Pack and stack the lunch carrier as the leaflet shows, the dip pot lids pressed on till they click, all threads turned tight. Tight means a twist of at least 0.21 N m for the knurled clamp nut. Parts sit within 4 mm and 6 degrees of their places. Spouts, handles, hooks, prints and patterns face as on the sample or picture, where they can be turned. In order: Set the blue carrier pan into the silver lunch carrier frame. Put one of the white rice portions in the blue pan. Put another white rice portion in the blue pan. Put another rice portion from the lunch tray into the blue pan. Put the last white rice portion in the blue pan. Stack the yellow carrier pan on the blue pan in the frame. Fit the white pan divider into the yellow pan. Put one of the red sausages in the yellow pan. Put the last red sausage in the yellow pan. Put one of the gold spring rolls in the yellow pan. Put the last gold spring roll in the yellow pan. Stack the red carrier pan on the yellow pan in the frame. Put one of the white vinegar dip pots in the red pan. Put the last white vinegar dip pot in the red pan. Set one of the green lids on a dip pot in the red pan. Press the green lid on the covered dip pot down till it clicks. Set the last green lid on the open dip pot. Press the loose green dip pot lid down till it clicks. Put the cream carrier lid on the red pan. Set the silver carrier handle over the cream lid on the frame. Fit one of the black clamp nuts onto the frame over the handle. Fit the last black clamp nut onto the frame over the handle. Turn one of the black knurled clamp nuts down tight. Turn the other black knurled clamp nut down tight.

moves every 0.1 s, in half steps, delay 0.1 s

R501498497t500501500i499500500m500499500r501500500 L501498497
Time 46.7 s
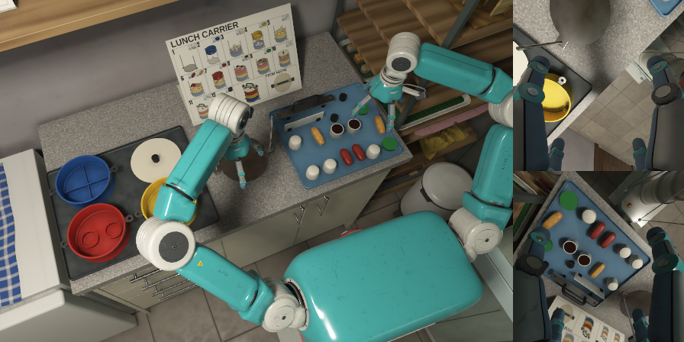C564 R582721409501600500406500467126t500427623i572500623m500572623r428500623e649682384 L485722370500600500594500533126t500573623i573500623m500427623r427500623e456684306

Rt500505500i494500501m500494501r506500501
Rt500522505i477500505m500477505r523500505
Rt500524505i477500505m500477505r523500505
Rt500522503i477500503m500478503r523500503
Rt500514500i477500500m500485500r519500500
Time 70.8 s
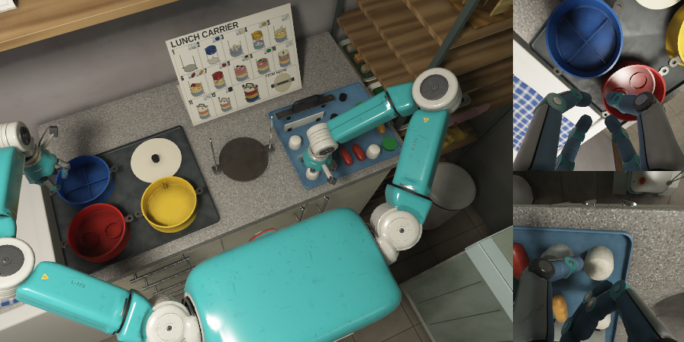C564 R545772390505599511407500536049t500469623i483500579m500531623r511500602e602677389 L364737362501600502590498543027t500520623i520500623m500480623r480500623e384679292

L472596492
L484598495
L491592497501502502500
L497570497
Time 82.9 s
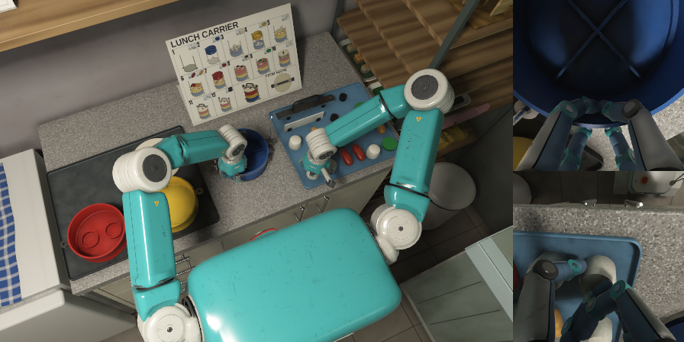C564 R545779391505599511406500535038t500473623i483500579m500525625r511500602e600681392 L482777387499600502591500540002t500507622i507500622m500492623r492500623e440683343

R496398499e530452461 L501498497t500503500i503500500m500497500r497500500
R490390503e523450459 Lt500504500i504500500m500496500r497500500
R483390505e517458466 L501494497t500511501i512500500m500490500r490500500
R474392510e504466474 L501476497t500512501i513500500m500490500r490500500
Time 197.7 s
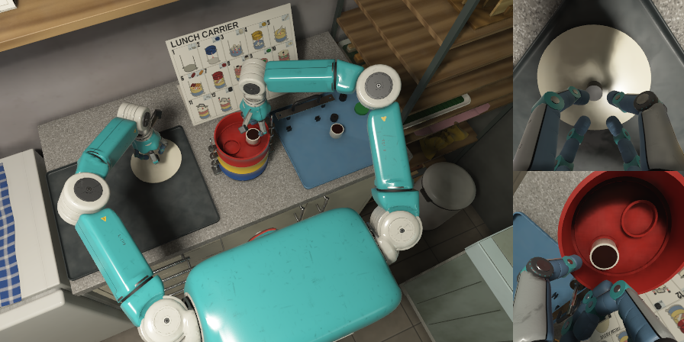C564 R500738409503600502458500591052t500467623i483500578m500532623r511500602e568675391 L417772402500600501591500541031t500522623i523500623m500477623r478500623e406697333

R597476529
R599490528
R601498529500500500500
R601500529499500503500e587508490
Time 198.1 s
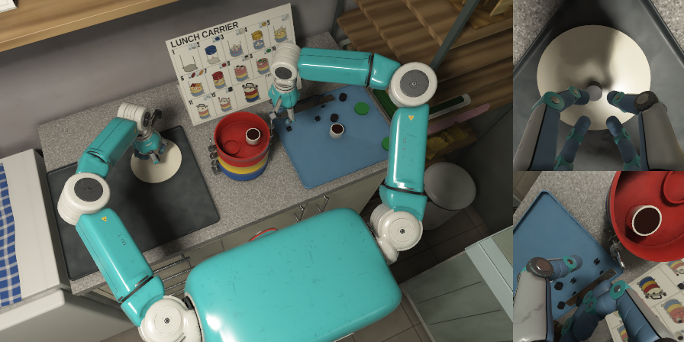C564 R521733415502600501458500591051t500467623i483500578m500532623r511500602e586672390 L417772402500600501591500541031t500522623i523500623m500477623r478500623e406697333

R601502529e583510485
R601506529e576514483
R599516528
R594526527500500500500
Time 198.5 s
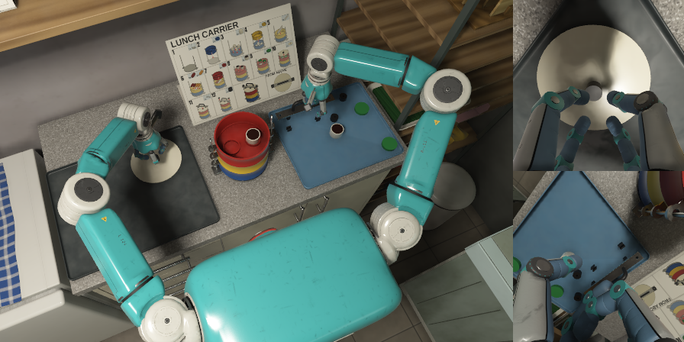C564 R543735422501600501458500591051t500467623i483500578m500532623r511500602e604675387 L417772402500600501591500541031t500522623i523500623m500477623r478500623e406697333

R587542525
R580558521500500500500
R564574518
R548584514e521528500
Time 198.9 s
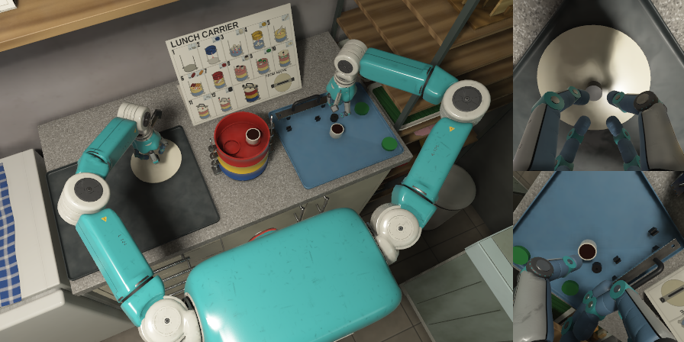C564 R561746428500600500458500591051t500467623i483500578m500532623r511500602e618681384 L417772402500600501591500541031t500522623i523500623m500477623r478500623e406697333

R532592509500500500500e509528508
R518592503e502528512
R508570500
R504546499 L501498497
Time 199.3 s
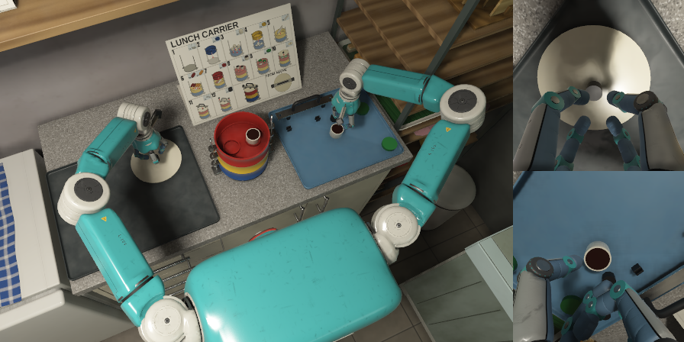C564 R567766430500600500458500591051t500467623i483500578m500532623r511500602e620688385 L417772402500600501591500541031t500522623i523500623m500477623r478500623e406697333

R499524498
R499510498
hold
hold
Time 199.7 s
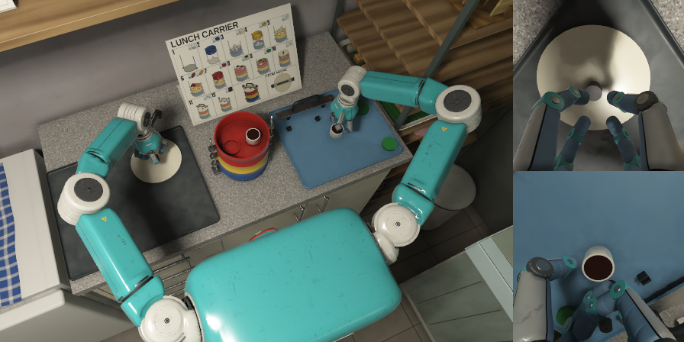C564 R567772430500600500458500591051t500467623i483500578m500532623r511500602e620691387 L417772402500600501591500541031t500522623i523500623m500477623r478500623e406697333

hold
R501508497
R501522496
R499530496
R499532498
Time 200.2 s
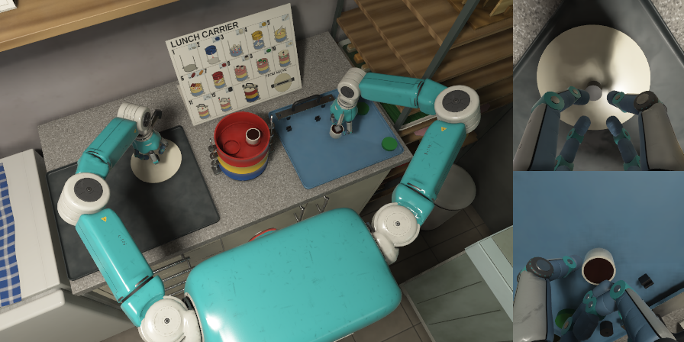C564 R567774430500600500458500591051t500467623i483500578m500532623r511500602e619692387 L417772402500600501591500541031t500522623i523500623m500477623r478500623e406697333

R502526499
R502518499
R501508497
hold
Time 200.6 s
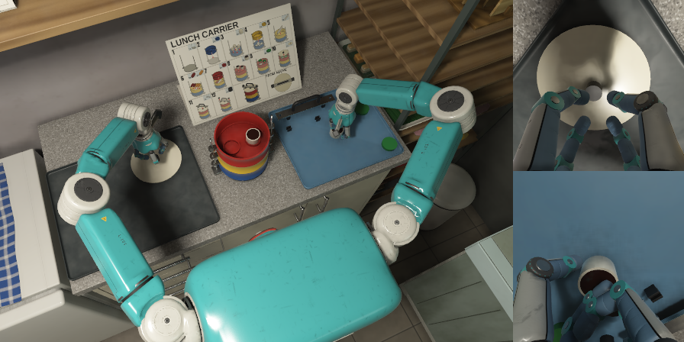C564 R567781430500600500458500591051t500467623i483500578m500532623r511500602e618694389 L417772402500600501591500541031t500522623i523500623m500477623r478500623e406697333

hold
hold
Rt500505500m500498501
hold
Rt500505500m500498501
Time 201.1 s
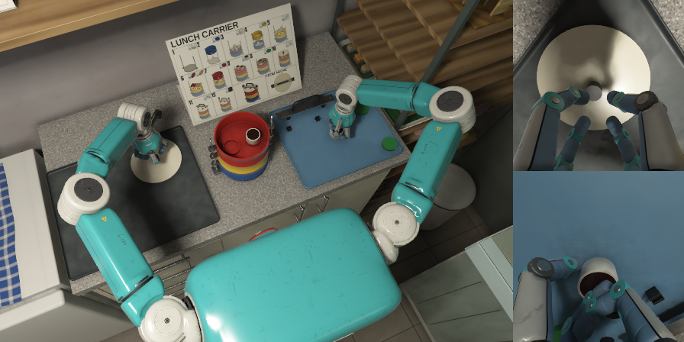C564 R567781430500600500458500591048t500469623i483500578m500531624r511500602e618694389 L417772402500600501591500541031t500522623i523500623m500477623r478500623e406697333

Rt500503500m500498501
Rm500498501
Rm500498501
Rm500497500
Rm500496500
hold
Rt500502499m500496500
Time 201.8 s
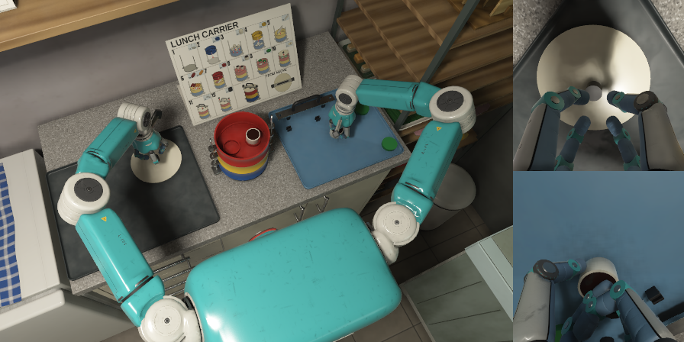C564 R567781430500600500458500591042t500473623i483500578m500528626r511500602e618694389 L417772402500600501591500541031t500522623i523500623m500477623r478500623e406697333

Rt500504498
Rm500497499
R501494497t500505498
R501474497t500505499
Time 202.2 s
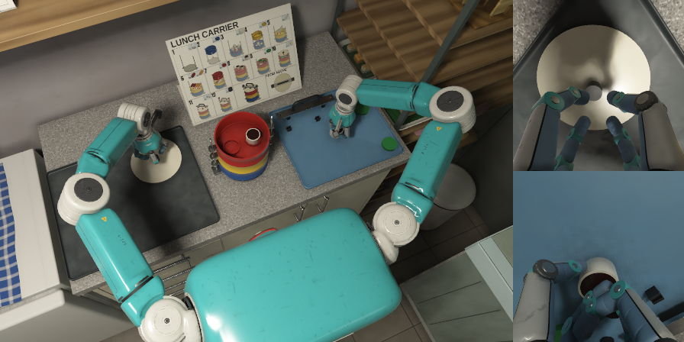C564 R567781430500600500458500591040t500474622i483500578m500528626r511500602e618694389 L417772402500600501591500541031t500522623i523500623m500477623r478500623e406697333

R499448498
R497420497e507466483
R492400496
R486394494
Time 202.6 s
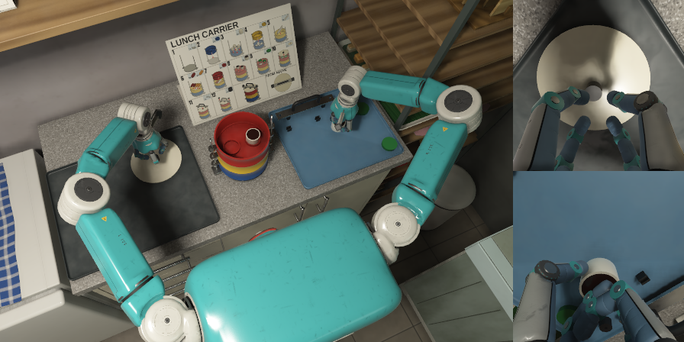C564 R567768430500600500458500591040t500476622i483500578m500529626r511500602e620690387 L417772402500600501591500541031t500522623i523500623m500477623r478500623e406697333

R479396492
R469398489
R459402483e478464496
R445412479e466462500
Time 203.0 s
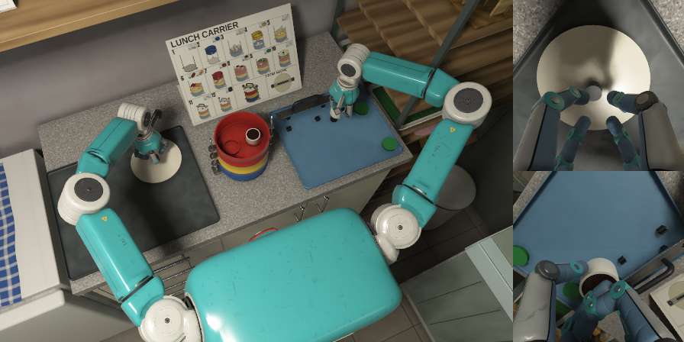C564 R561746428500600500458500591040t500476623i483500578m500529626r511500602e619683384 L417772402500600501591500541031t500522623i523500623m500477623r478500623e406697333

R434420476e458464505
R422434472e449468510
R415446470e441472512
R408462468e435476512
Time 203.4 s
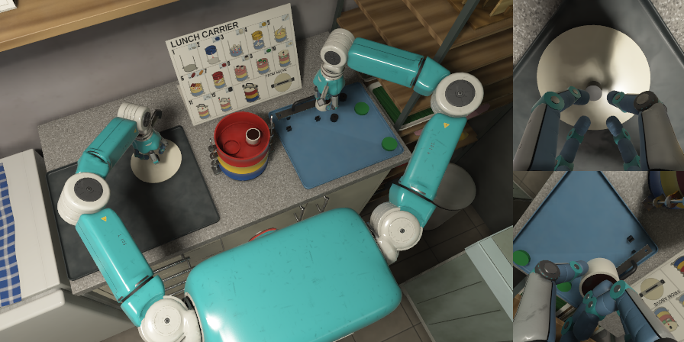C564 R546730423501600500458500591040t500476623i483500578m500529626r511500602e610675385 L417772402500600501591500541031t500522623i523500623m500477623r478500623e406697333

R404472467501500502500e428478512
R401482466e424482511
R401490464e421488510
R401498464e417492509
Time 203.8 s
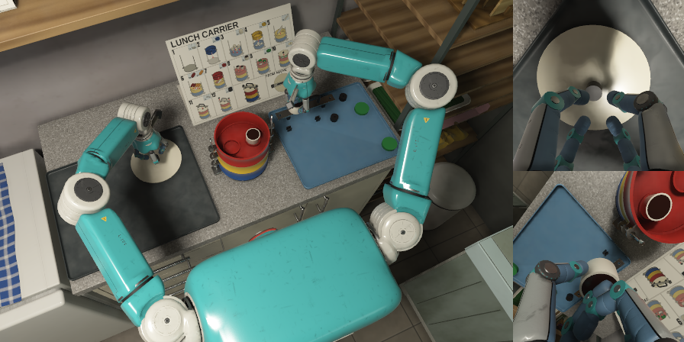C564 R524725415500600500458500591040t500476623i483500578m500529626r511500602e594670387 L417772402500600501591500541031t500522623i523500623m500477623r478500623e406697333

R401500466e416496505
R401504466e412500500
R403512465e411504496
R405520464
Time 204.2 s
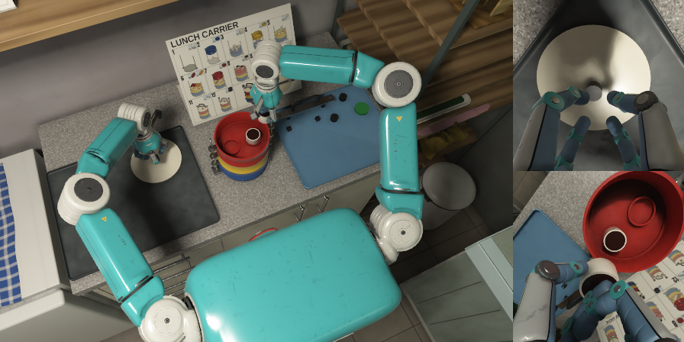C564 R503727408500600500458500591040t500476623i483500578m500529626r511500602e576669388 L417772402500600501591500541031t500522623i523500623m500477623r478500623e406697333

R408528466
R420546470
R434560476
R462558487e460526500
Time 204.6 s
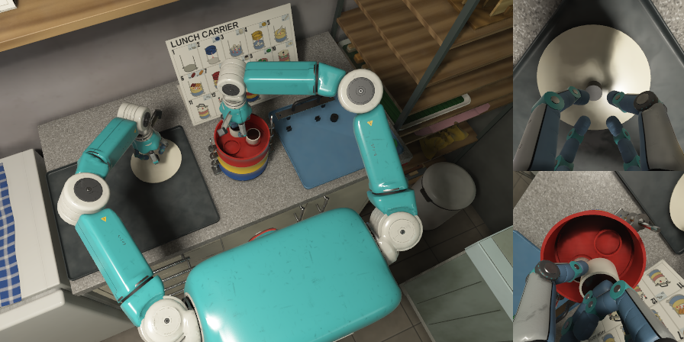C564 R484736401501600500458500591040t500476623i483500578m500529626r511500602e557674387 L417772402500600501591500541031t500522623i523500623m500477623r478500623e406697333

R486544494
R499524496
R501510497
hold
